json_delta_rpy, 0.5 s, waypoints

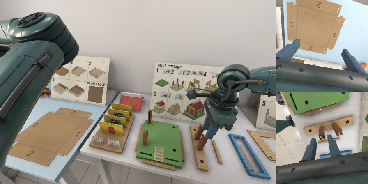R 436 -165 127, 0 0 -100, 100 -3 0, 30. L 390 546 227, 0 0 -100, 0 100 0, 110. Base. Camera 117 19 462, 83 18 -53, 22 -98 0

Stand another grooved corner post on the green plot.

{"right": {"position": {"x": -0.4, "y": -0.6, "z": -52.7}, "rotation": {"roll": -0.1, "pitch": 0.0, "yaw": 0.7}}, "left": {"position": {"x": 0.1, "y": 0.0, "z": 0.1}}, "base": {"forward": -0.1, "left": 0.2, "turn_left": 0.0}}
